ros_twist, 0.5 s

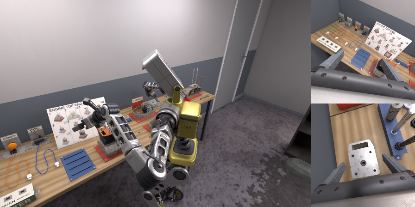R 364 -665 89, -28 -41 -87, -83 55 0, 110. L 404 347 422, 80 -17 -58, -21 -98 0, 110. Base. Camera -94 888 893, 24 -85 -47, -96 -29 4

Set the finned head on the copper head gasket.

right_twist: {linear: {x: -0.008, y: -0.021, z: -0.023}, angular: {x: -0.02, y: 0.00, z: 0.00}}
right_gripper: {position: 0.110}
left_twist: {linear: {x: 0.000, y: 0.000, z: 0.000}, angular: {x: 0.00, y: 0.00, z: 0.00}}
left_gripper: {position: 0.110}
cmd_vel: {linear: {x: 0.000, y: 0.000}, angular: {z: 0.000}}
